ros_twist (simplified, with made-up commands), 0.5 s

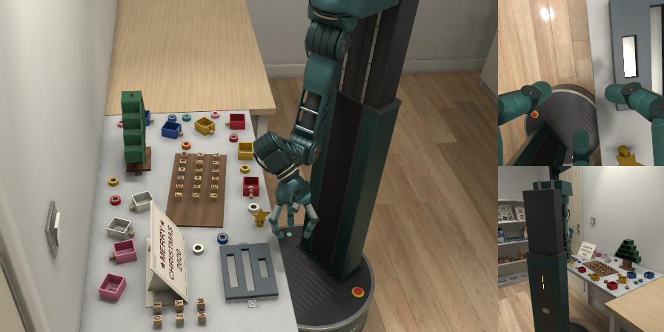R 359 199 115, 11 22 -97, 35 -92 -17, 61, tips 0 -43 153, 32 18 153, -32 18 153. Base. Camera 1169 900 1228, -51 -56 -64, -76 65 4

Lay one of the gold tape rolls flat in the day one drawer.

twist: {linear: {x: 0.103, y: -0.239, z: 0.035}, angular: {x: -0.04, y: -0.05, z: -0.79}}
gripper: {position: 0.032}
thumb: {thumb_x: 0.000, thumb_y: 0.025, thumb_z: -0.006}
index: {index_x: -0.025, index_y: -0.014, index_z: -0.008}
middle: {middle_x: 0.025, middle_y: -0.014, middle_z: -0.008}
cmd_vel: {linear: {x: 0.000, y: 0.000}, angular: {z: 0.000}}
